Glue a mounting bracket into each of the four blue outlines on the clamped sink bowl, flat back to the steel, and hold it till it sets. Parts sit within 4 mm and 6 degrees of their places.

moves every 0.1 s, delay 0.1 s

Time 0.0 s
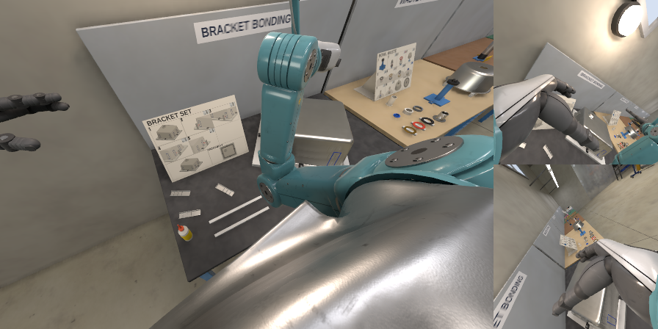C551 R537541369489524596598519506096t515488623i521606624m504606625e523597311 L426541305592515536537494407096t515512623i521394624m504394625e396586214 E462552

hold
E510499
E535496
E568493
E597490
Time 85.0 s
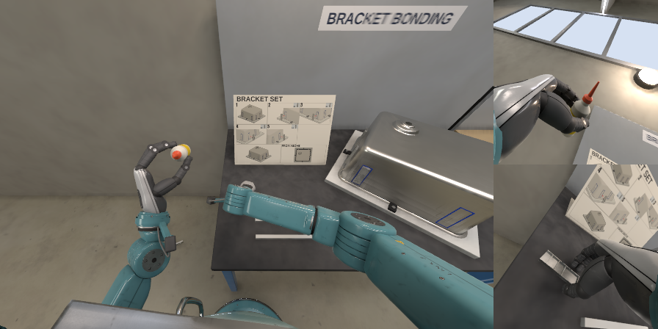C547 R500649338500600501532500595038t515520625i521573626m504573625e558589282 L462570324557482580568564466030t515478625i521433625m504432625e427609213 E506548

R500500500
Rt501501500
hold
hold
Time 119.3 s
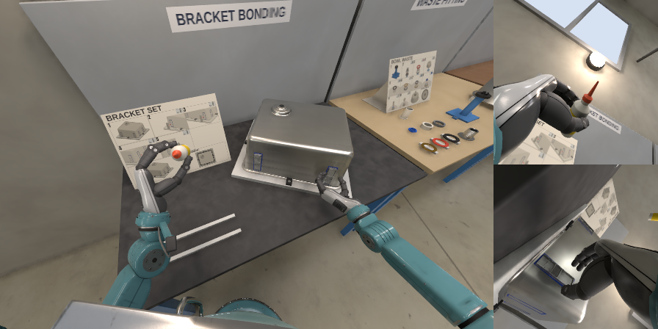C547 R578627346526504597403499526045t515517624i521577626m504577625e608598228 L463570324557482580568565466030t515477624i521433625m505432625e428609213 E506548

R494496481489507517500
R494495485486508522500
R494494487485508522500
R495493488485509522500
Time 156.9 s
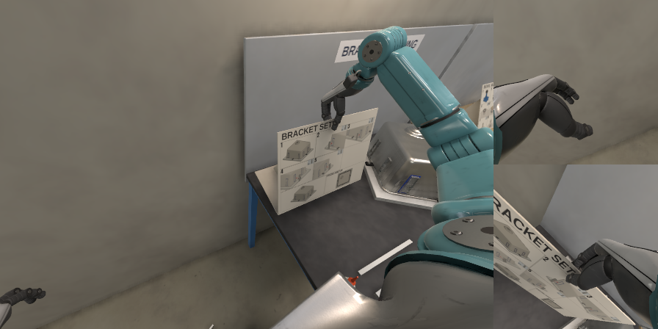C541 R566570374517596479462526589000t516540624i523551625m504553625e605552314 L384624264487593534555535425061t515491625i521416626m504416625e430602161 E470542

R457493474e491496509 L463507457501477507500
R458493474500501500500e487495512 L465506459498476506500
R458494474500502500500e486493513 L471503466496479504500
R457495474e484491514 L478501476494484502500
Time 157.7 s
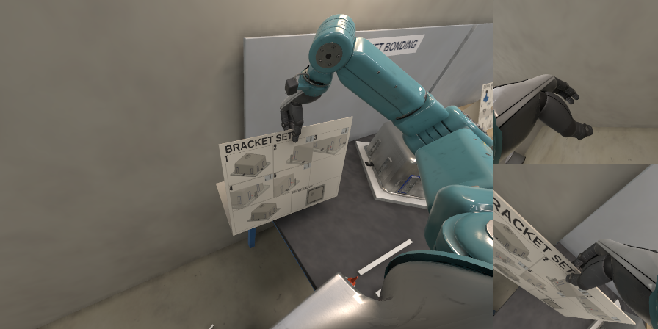C541 R529566352516596478466526590000t517540624i523552625m504553625e592545326 L363626240465592520579540453061t515491625i521416626m504416625e444607164 E470542

R457500474e470484516
R458501474499501501500e470480513
R458501473499502501500e467478512
R458502473e465475510
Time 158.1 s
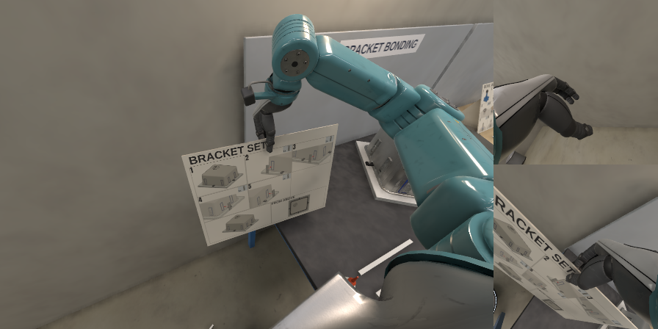C541 R511567340516596478468526591000t517540624i522552625m504553625e578537332 L364626241465592520579540453061t515491625i521416626m504416625e445607164 E470542

R458503474500501500500e461472507
R458503474500502501500e460474505 Le501501502
R460504475e459477503
R462505477499501500500e459486502
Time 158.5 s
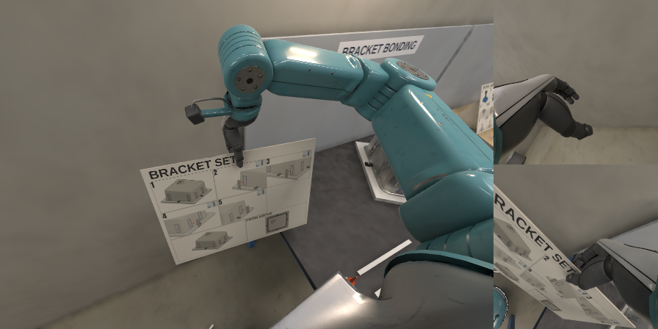C541 R492569329515596478471526592000t517540624i522552625m504553625e561526335 L364626241465592520579540453061t515491625i521416626m504416625e445607165 E470542

R468504480500501500500e463492499
R475504483500501501500e469497498
R482502489500501501500e479498498
R488501493
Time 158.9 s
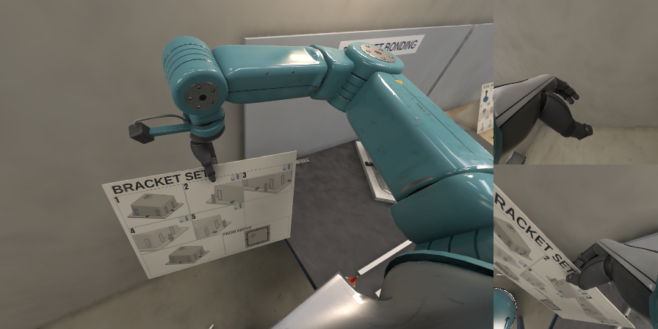C541 R480571321515596477472526593000t517540624i522552625m504553625e547524334 L364626241465592520579540453061t515491625i521416626m504416625e445607165 E470542

R494500496
hold
R500500500
hold
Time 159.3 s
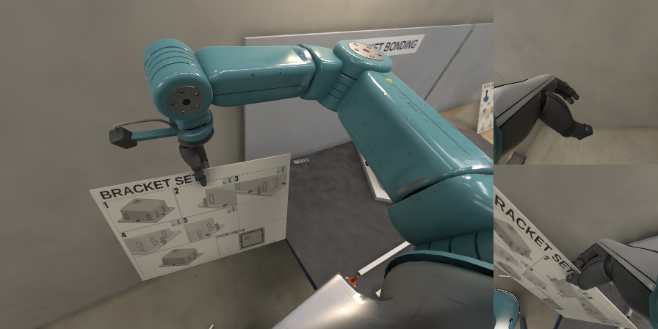C541 R477571319515596477473526593000t517540624i522552625m504552625e545523334 L364626241465592520579540453061t515491625i521416626m504416625e445607165 E470542

hold
hold
Rt502524489i497483492 L500500499
L499499498
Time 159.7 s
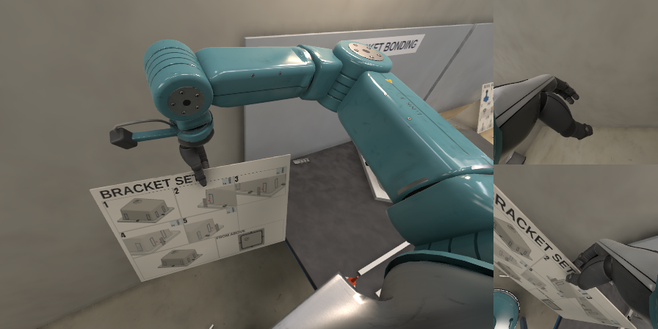C541 R477571319515596477473526593000t517540624i522552625m504553625e546524334 L364626241465592520579540453061t515491625i521416626m504416625e445607165 E470542

hold
hold
hold
B498502503
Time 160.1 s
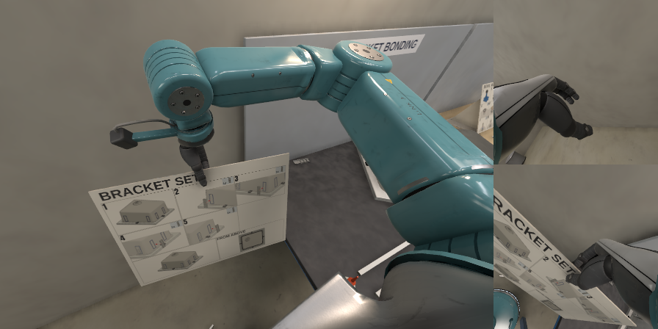C541 R477571319515596477472526593000t517540624i523552625m504553625e546524334 L363626240465592520579540453061t515491625i521416626m504416625e445607164 E470542

B493506511
B486511523
B479517535
L500501498500500500500 B472522545
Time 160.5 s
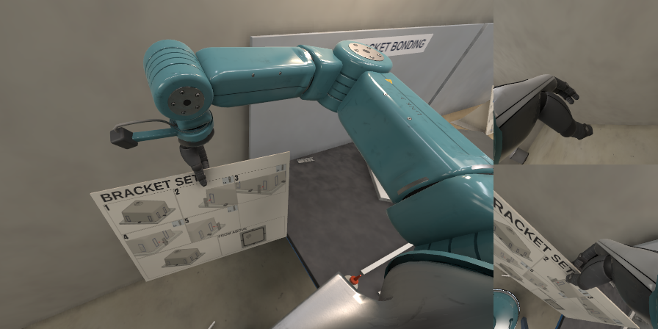C541 R477571319515596477473526593000t517540624i523552625m504552625e543523332 L363625240465592519579540453061t515491625i521416626m504416625e445607161 E470542

B466526554
L500500499 B462530562
B458533568
B455534572
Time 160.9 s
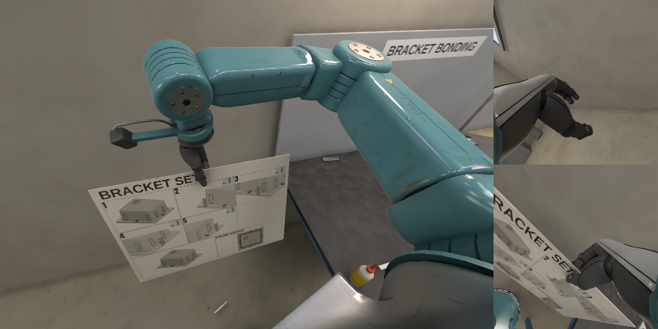C541 R477571319515596477473526593000t517540624i523552625m504552625e542523331 L363626240465592519579540453061t515491625i521416626m504416625e446607159 E470542

B453535574
B452535575
B453534574
R501499500 B456532570
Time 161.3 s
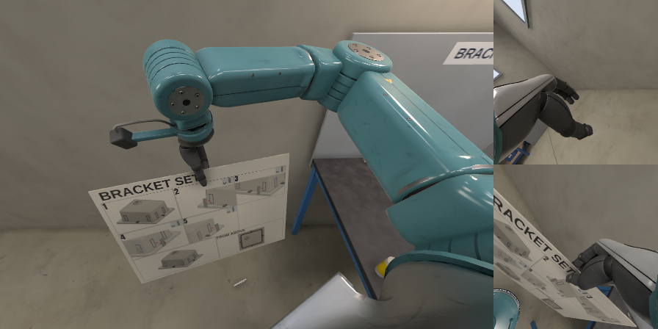C541 R477571319515596477473526593000t517540624i523552625m504553625e542524332 L363626240465592519579540453061t515491625i521416626m504416625e446607159 E470542

B460530565
B464528558
B470524550
B476519540
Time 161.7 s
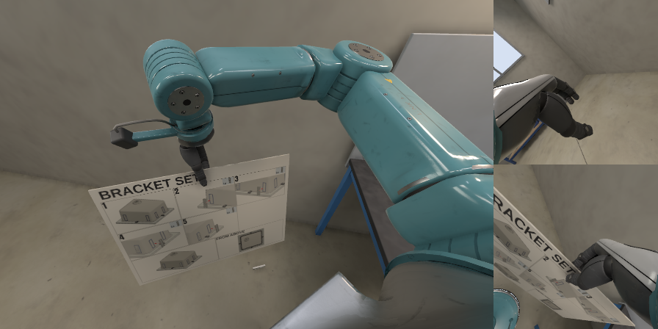C541 R477571320515596477473526593000t517540624i523551625m504553625e543524333 L363626240465592520579540453061t515491625i521416626m504416625e445607162 E470542

B482514529
B489509518
hold
hold
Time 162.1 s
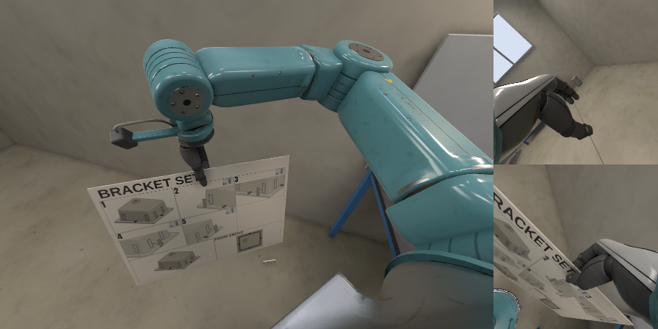C541 R477571320515596477473526593000t517540624i523551625m504553625e546524334 L363626240465592520579540453061t515491625i521416626m504416625e445607165 E470542

hold
hold
hold
hold
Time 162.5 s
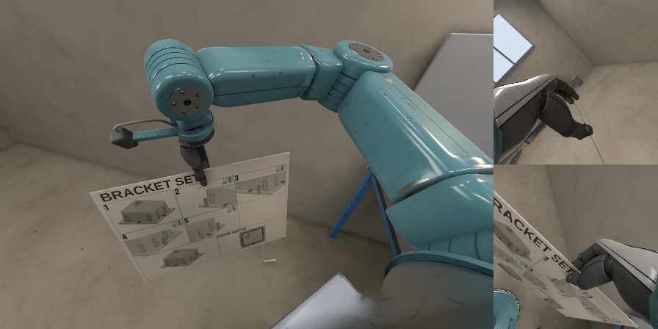C541 R477571320515596477473526593000t517540624i523552625m504552625e546524334 L363626240465592519579540453061t515491625i521416626m504416625e445607164 E470542

Rt502525488i496482491
hold
hold
E499503
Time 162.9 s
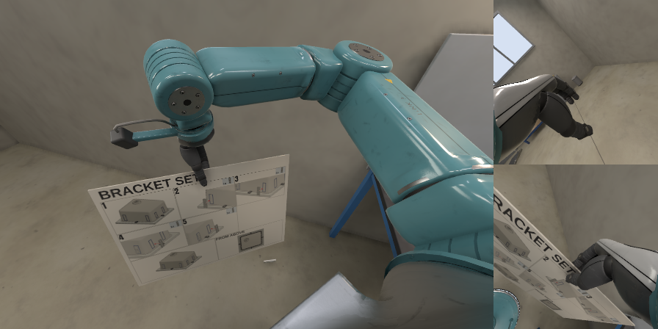C541 R477571320515596477472526593000t517540624i523551625m504552625e546524334 L363626240465592519579540453061t515491625i521416626m504416625e445607164 E470542

E493518
E484539
E479553
E481546
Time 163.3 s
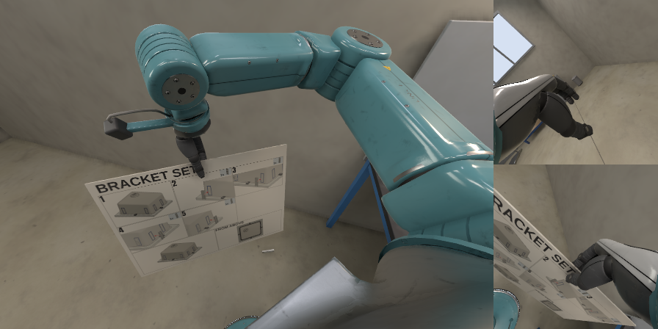C547 R474569320515596478469526591000t517540624i523551625m504552625e542522337 L363624236464592518580540456061t515491625i521416626m504416625e447605163 E468548

hold
hold
hold
hold
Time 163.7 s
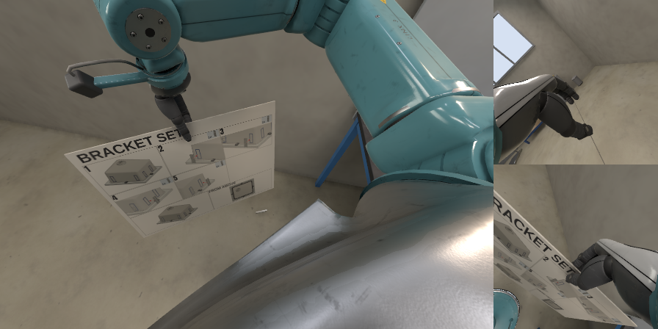C554 R469567320517596479464526590000t517540624i523551625m504552625e536520340 L363622230463592516583540460061t515491625i521416626m504416625e451603162 E465555

hold
hold
R500500500
R503503500
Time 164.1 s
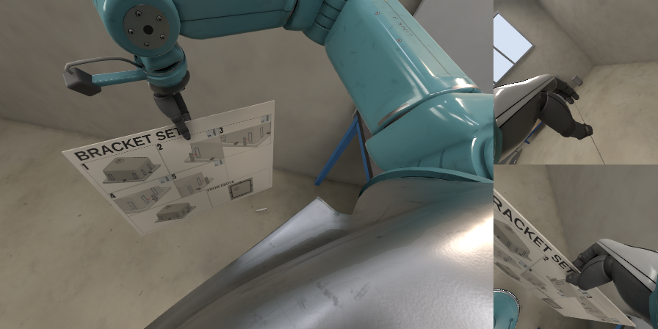C554 R469567320517596479464526590000t517540624i523551625m504552625e536520340 L363622230463592516583540460061t515491625i521416626m504416625e451603162 E465555

R506508501
R511515502500501500500
R515522503
R521530503500501500500
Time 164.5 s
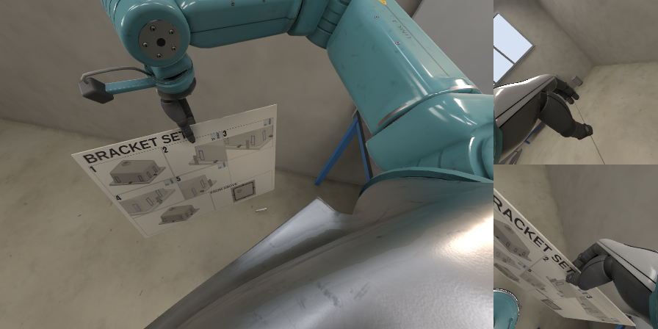C554 R473572320516596479465526590000t517540624i523551625m504552625e540523342 L363622230463592516583540460061t515491625i521416626m504416625e451603162 E465555

R525535504500502500500
R527539504
R528541504500502500500
R528542504500502500500e528521501
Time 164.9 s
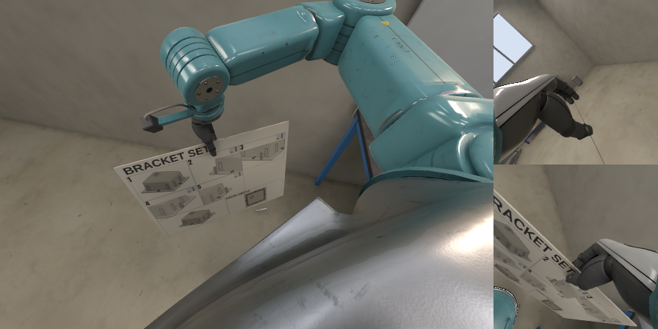C554 R483588322516596478467526591000t517540624i523551625m504552625e551533344 L363622230463592516583540460061t515491625i521416626m504416625e451603162 E465555

R529542504e529519499
R529542505500502499500e529520498
R529542505e529521496
R529542504500502500500e529519494
